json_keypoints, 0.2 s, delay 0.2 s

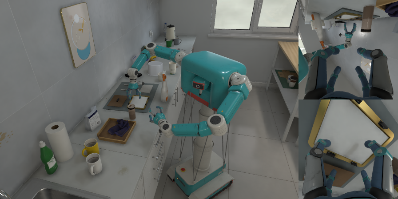R 405 -464 917, 12 10 -99, 82 56 15, 107, tips 0 -61 123, 58 0 123, 0 59 123, -55 0 123. L 461 -51 1015, -18 -98 0, 70 -13 -71, 60, tips 0 37 123, 37 0 123, 0 -37 123, -37 0 123. Base. Camera 1083 966 1852, -43 -74 -53, -85 53 -5
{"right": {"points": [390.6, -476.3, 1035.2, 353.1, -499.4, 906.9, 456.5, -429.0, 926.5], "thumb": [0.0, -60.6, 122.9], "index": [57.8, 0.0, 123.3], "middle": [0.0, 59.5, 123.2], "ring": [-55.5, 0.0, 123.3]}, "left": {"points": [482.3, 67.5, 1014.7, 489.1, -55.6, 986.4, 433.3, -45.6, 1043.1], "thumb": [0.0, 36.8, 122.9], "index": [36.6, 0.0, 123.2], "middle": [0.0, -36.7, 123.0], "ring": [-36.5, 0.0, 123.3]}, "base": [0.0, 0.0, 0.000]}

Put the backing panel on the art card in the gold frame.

{"right": {"points": [465.5, -522.8, 1042.9, 422.8, -530.7, 920.2, 520.9, -508.4, 926.0], "thumb": [0.0, -50.9, 123.4], "index": [38.5, 0.0, 123.1], "middle": [0.0, 40.4, 123.3], "ring": [-36.1, 0.0, 123.3]}, "left": {"points": [482.8, 67.6, 1014.4, 489.5, -55.6, 986.2, 433.7, -45.5, 1043.0], "thumb": [0.0, 36.9, 122.7], "index": [36.8, 0.0, 122.9], "middle": [0.0, -37.1, 123.0], "ring": [-37.0, 0.0, 122.9]}, "base": [-0.1, 0.0, 0.000]}
